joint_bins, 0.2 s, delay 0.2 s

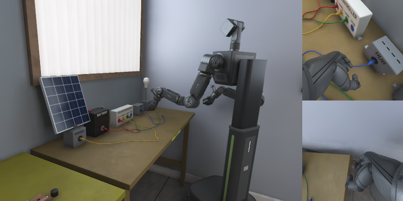R joints -21 16 -24 131 5 -65 116, 362 -50 126, 36 83 -43, 47 -56 -68, 12, tips 14 22 90, 14 57 91, 5 37 62, -8 34 55, -18 32 50. L joints 7 13 18 93 1 -77 119, 510 426 76, 72 -20 -66, 34 -73 59, 13, tips 14 -22 90, 14 -57 91, 5 -37 62, -8 -34 56, -18 -33 50. Torso joints 856. Base. Camera -858 1176 477, 86 -47 -21, -48 -88 4

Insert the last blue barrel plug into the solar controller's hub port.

128 128 128 128 128 128 128 40 128 128 128 128 128 128 128 128 128 128 128 128 128 128 128 117 127 119 137 117 135 116 39 128 128 128 128 128 128 128 128 128 128 128 128 128 128 128 128 128 128 128
